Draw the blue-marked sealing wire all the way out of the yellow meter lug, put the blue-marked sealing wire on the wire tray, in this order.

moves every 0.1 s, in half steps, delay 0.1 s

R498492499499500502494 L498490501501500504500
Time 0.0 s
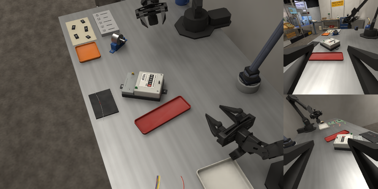C550 R500698520509508401401507491066 L549699396438508578578517561066

R491500484507502502500
R480512458518504504493
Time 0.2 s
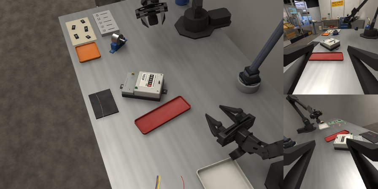C550 R500698520509508401401507491060 L549699396438508578578517561066

R471524429530506504500
R461528409539508506494
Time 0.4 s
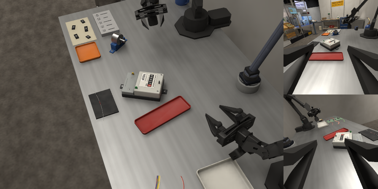C550 R498701517508513401401508493053 L549699396438508578578517561066

R455528402543508507500
R451528401545510507493
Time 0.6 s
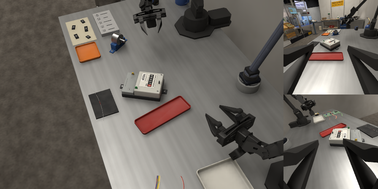C550 R496704510506524403400508496047 L549699396438508578578517561066

R449530402545510507500
R447534402546508508493
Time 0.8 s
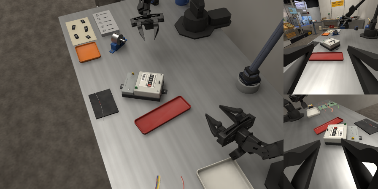C550 R493707503504537407400509499040 L549699396438508578578517561066

R448536400546508508500
R448536400546508508496
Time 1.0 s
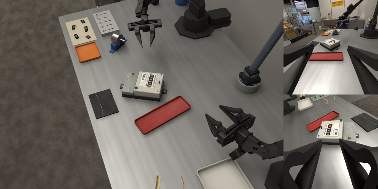C550 R489711496502549413400508503033 L549699396438508578578517561066

R450534397544508509500
R452532397544506509500
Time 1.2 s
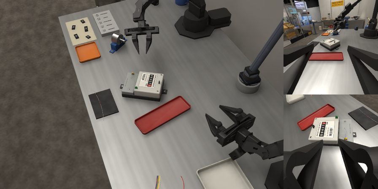C550 R486715488499560420401508507029 L549699396438508578578517561066

R456526404540506510500
R463520415536504511500
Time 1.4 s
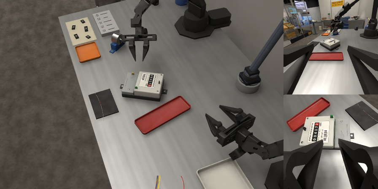C550 R482719481498570428401507510029 L549699396438508578578517561066

R470510435526502512500
hold
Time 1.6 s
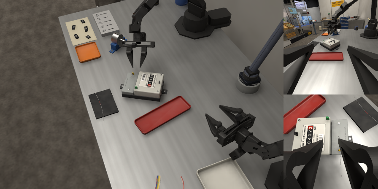C550 R480722475496577436401505513029 L549699396438508578578517561066

hold
R489482489
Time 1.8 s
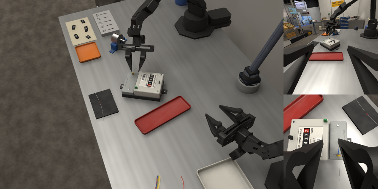C550 R479723472494580440401502512029 L549699396438508578578517561066

R491480490499500502500
R487488491498500501500
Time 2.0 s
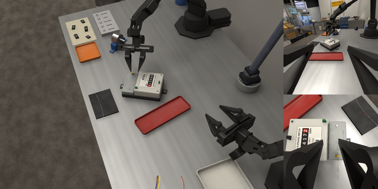C550 R479724472494580440401502512029 L549699396438508578578517561066

R478502494499498498492
R470514498499496496500
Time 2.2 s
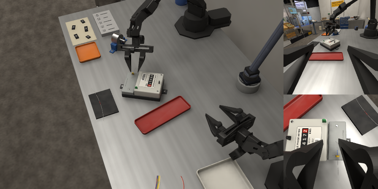C550 R479724472495580441401503512029 L549699396438508578578517561066

R467520501499496498500
R469520500
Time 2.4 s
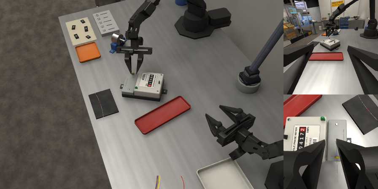C550 R477727472498581442401504510021 L549699396438508578578517561066

R476520494498500501500
R482516488
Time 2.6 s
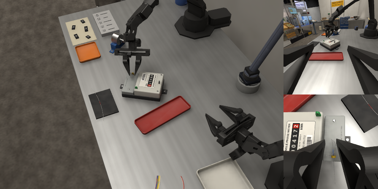C550 R476730472499582443401505510021 L549699396438508578578517561066

R486510487
R487500489
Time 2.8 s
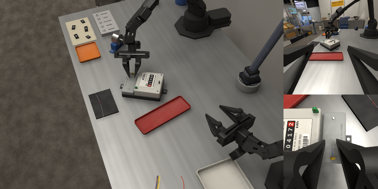C550 R475733472500582443401507510021 L549699396438508578578517561066

hold
hold
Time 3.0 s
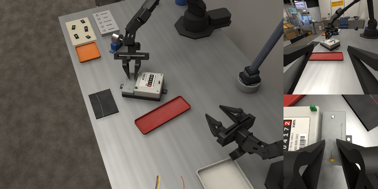C550 R475735472499582443401506510021 L549699396438508578578517561066

R490482492495500505478
hold
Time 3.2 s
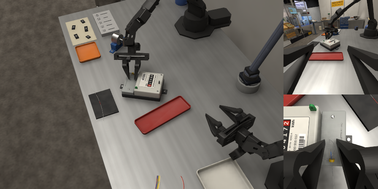C550 R475735472499582443401506510021 L549699396438508578578517561066

hold
R492482494
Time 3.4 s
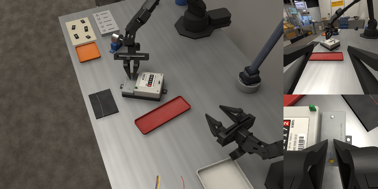C550 R475735472499582443401506510006 L549699396438508578578517561066

hold
hold
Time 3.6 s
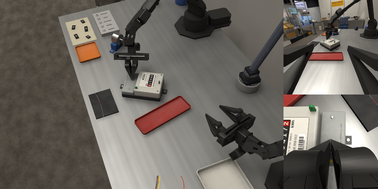C550 R475735472499582443401506510000 L549699396438508578578517561066

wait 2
R491476482495502503500
R488468470
R486462454493502504500
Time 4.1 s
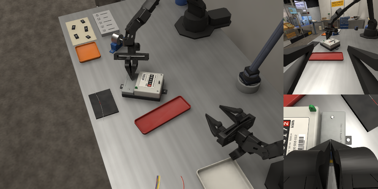C550 R475735472499582442401506510000 L549699396438508578578517561066

R486460440491500506500
R485462429491500506500
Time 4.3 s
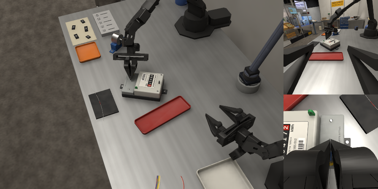C550 R474734470498581442401506511000 L549699396438508578578517561066

R484464424491500506500
R484462415489500507500
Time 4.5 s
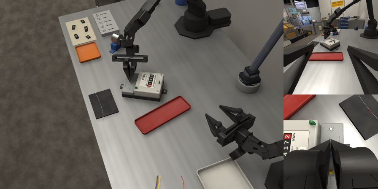C550 R473732465498581441401505511000 L549699396438508578578517561066

R482462410489500507500
R482458403489502507500
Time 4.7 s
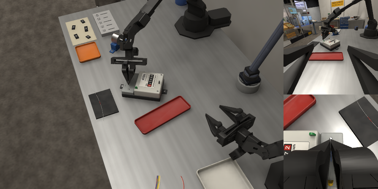C550 R472731460497580440401505512000 L549699396438508578578517561066

R482452403489502507500
R484446409
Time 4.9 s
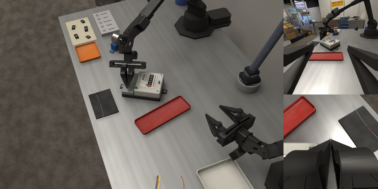C550 R470730453496579438401504512000 L549699396438508578578517561066

R487442421
R491448444
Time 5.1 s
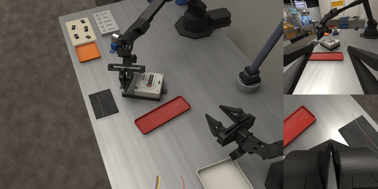C550 R469728446495578437401504513000 L549699396438508578578517561066

R493458467
hold
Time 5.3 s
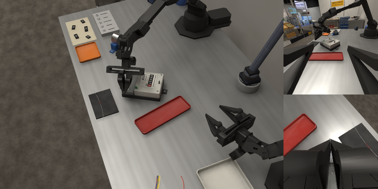C550 R469726441495577437401504513000 L549699396438508578578517561066

hold
hold
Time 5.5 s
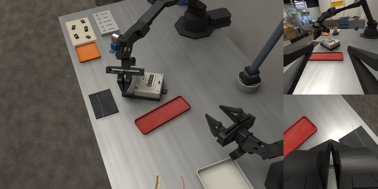C550 R468725440495577437401503512000 L549699396438508578578517561066

R495458489489506490500 L471482524502500491500
R493444489485512475500 L444476548500500477496
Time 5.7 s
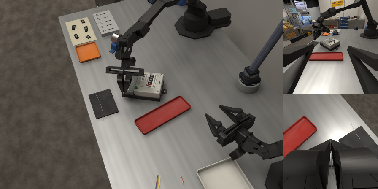C550 R468725440495578437401503512000 L549699396438509578578517561066

R489430490482518463500 L420470571501498467500
R481426497481520460500 L410468582502494462497
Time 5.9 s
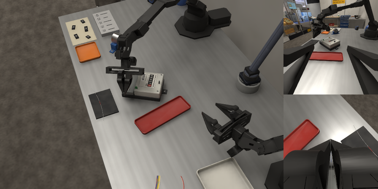C550 R469723439499576435402512515000 L544698400438514577579510561062

R479428499479520460500 L412472581504486462500
R481434499479520460500 L415476578506482461500
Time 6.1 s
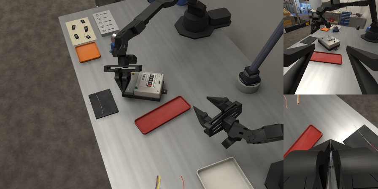C550 R468719439505574432405524520000 L538697406439521576578500563061

R487440497479520460500 L421480575509478463500
R488444495481520460500 L423484570509474464497
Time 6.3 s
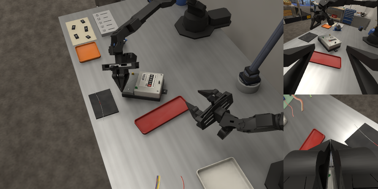C550 R467717439509570429410536524000 L531696411438527573574489567061

R488446495480520458500 L424486566512472466500
R486448495480520458500 L428488565513470470500
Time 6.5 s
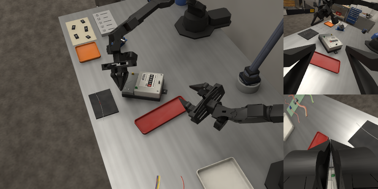C550 R467715439513566426416547527000 L526697416436533569567480572058

R487448497478520458500 L430490564515468471500
R487446497478522458500 L434490563516468473497
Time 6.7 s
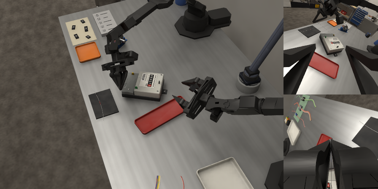C550 R467713439517561423424559529000 L520697421433537564558471576058

R487446497479520460500 L438490562519466476500
R489452497481520460500 L441490559517468479500
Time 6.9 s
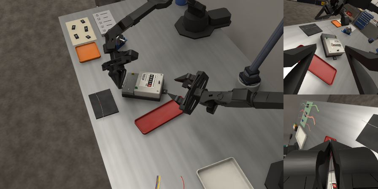C550 R466710439519555419434568530000 L515699425431541560547463580055

R491464498485514469500 L443490557518466481500
L440492555522462482500
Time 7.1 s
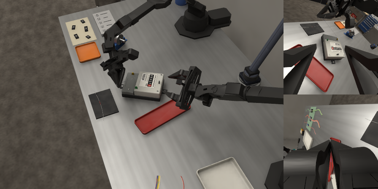C550 R465708438521549416443576531000 L511699429428544555537458583055

R496478501 L440492555523460484500
L441494559522460488497
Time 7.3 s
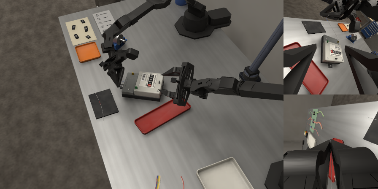C550 R465707438522547414447579530000 L506701433426546549524450583055

L443494559521462492500
L443496559523460494497
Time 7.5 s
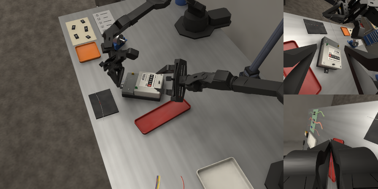C550 R465707438522547414448580530000 L502702436423548542512445583052

L443496557526460495500
L442496555526460497500
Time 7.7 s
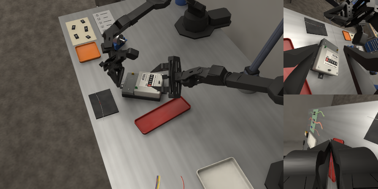C550 R465707438522547414448580530000 L497704440420548536500440580050

L444494554527460499500
L446494552527460501500
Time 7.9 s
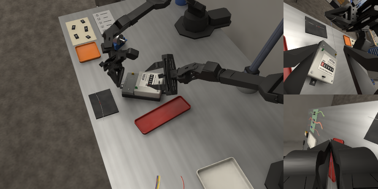C550 R465707438522547414448580530000 L493706444417548530490435575050

L458490544523470502500
L475482531516482504500
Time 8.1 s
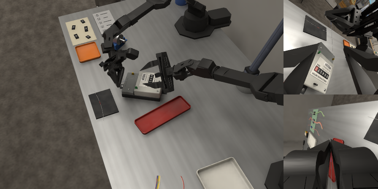C550 R465707438522547414448580530000 L489708447415547523481431570050

hold
L495470512
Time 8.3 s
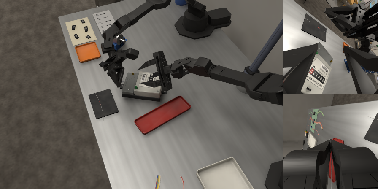C550 R465707438522547414448580530000 L487709449414546520478429567050

L497470511505500505481
L487476512507498504500
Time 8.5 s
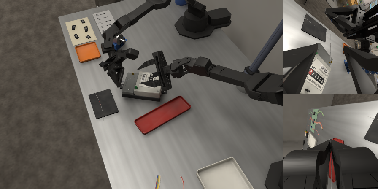C550 R465707438522547414448580530000 L486709449414546520477429566050

L472482512513496503476
L460488513513496503500
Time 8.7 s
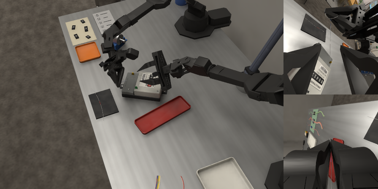C550 R465707438522547414448580530000 L486709449414546520477428566033

L453488509
L451486503509496504500
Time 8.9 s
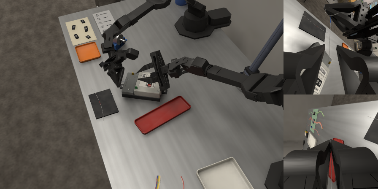C550 R465707438522547414448580530000 L484711451414546521476427564022

L457484501
L468480502
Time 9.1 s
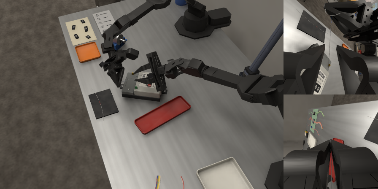C550 R465707438522547414448580530000 L481712451414546520475426563022

hold
hold
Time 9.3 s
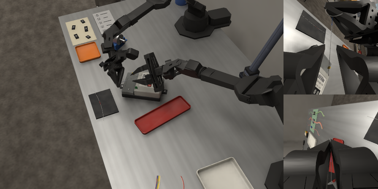C550 R465707438522547414448580530000 L479713451414547520474426562022

L490468501503500505478
hold
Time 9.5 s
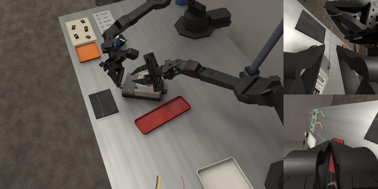C550 R465707438522547414448580530000 L478714451414546520474426562021

hold
hold
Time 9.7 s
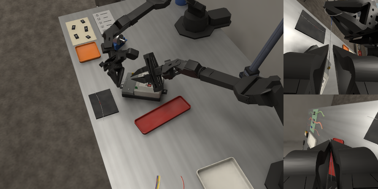C550 R465707438522547414448580530000 L478713452414546520475426562003

hold
hold
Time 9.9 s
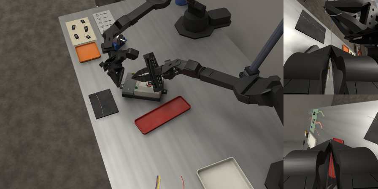C550 R465707438522547414448580530000 L478714452414547520475426562000

R496478501496502499516
hold
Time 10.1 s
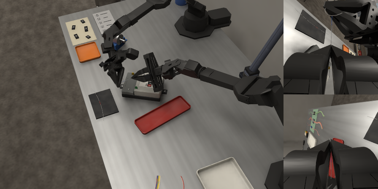C550 R465707438522547414448580530000 L478714452414547520475426562000

hold
hold
